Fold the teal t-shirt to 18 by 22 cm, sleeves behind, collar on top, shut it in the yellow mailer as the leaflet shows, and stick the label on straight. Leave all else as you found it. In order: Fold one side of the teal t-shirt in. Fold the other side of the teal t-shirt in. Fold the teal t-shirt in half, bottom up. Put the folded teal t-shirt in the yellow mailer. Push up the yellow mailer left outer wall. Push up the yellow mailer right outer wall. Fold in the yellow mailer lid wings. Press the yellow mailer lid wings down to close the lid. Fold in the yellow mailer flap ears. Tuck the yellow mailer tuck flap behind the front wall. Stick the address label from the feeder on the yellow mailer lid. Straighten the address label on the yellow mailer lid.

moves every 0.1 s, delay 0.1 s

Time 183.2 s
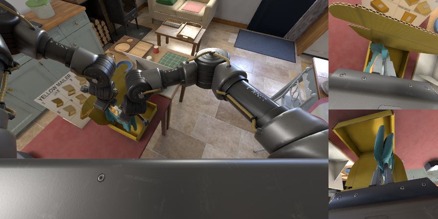C560 R450639324458586528458509410008e536568327 L425639337470593523541491591008e401535326 E500560

hold
hold
hold
hold
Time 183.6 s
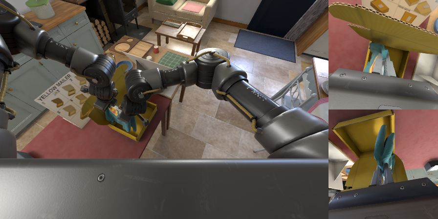C560 R450639324458586528458509410008e536568327 L425639337470593523541491591008e401535326 E500560

hold
hold
hold
hold
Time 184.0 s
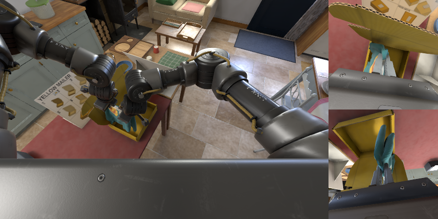C560 R450639324458586528458509410008e536568327 L425639337470593523541491591008e401535326 E500560

hold
hold
hold
hold
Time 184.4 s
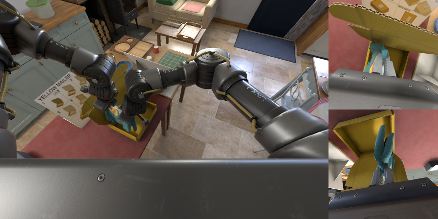C560 R450639324458586528458509410008e536568327 L425639337470593523541491591008e401535326 E500560

R499500493499500501500 L499500493499500501500
R497500487498500501500 L497500487498500502500
R496500482497500501500 L495500483497501503500
R495500481496500502500 L495500481497501503500
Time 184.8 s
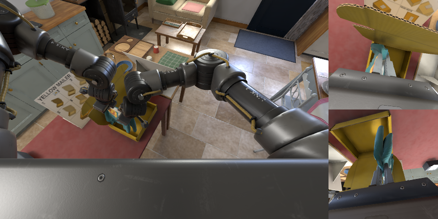C560 R449639319457586526458506410008e535569326 L424639332468592521542494591008e402536327 E500560

R494500481496500502500 L494500481497501503500e509495503
R493500481496500502500 L493500481496500503500e513489503
R493500481496500502500 L493501482496500503500
R493501481496500502500 L492501482496500502500
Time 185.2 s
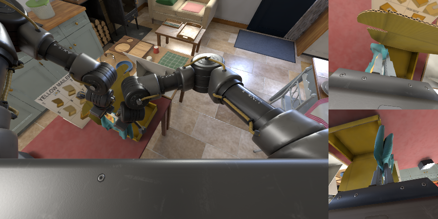C560 R447639313455587521458500409008e533571325 L421639325465592517542500591008e405534327 E500560

R492501483496500502500 L492501482496500502500
R492502484496500502500 L491502484496500502500
R493502485496500502500 L493502485496500502500
R495501488497500501500 L494501488497500502500
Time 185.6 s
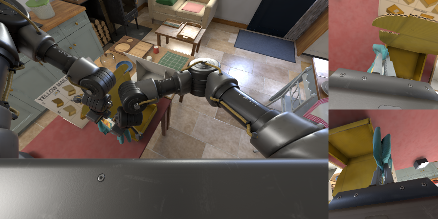C560 R444640305452586516458493410008e531574323 L418640318462592511542506590008e405535328 E500560

R497500493498500501500 L497501493498500501500
hold
hold
hold
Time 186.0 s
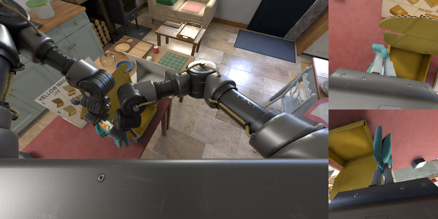C560 R442640303451586514458491410008e530575323 L417640316461592510542508590008e405536328 E500560

hold
hold
hold
hold
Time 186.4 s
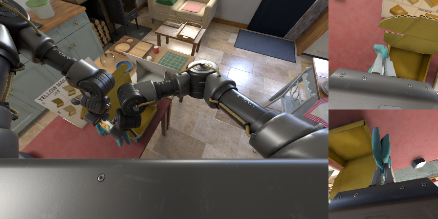C560 R443640303451586514458491410008e530575323 L417640316461592510542508590008e405536328 E500560

R500501499 L500501499
R500506499e498504501 L500506499e502505500
R500514500e498512501 L500514500e502513500
R501521500e500520501 L500521500e501521500
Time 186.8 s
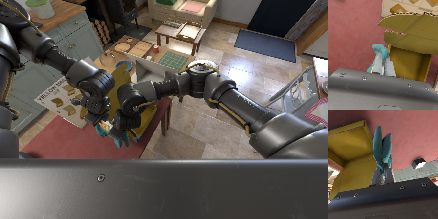C560 R442640303451586514458491410008e530573323 L417640316461592510542508590008e405534328 E500560

R500524501e500523500 L500524501e501524500
R500523500e500523500 L500523500e500523500
R500516500e500517500 L500516500e500516500
R501508499
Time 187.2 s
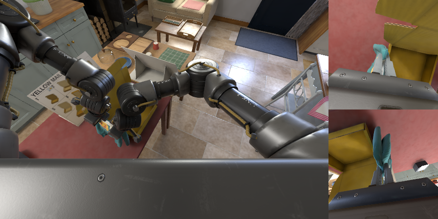C560 R442640303451586514458491410008e530574323 L417640316461592509542508590008e405535327 E500560

hold
hold
hold
L500501500
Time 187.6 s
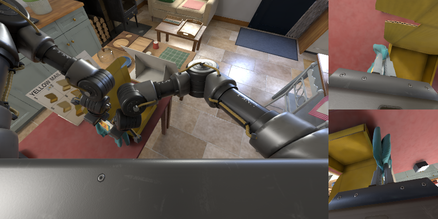C560 R443640303451586514458491410008e530574323 L417640316461592510542508590008e405535328 E500560

hold
hold
hold
hold
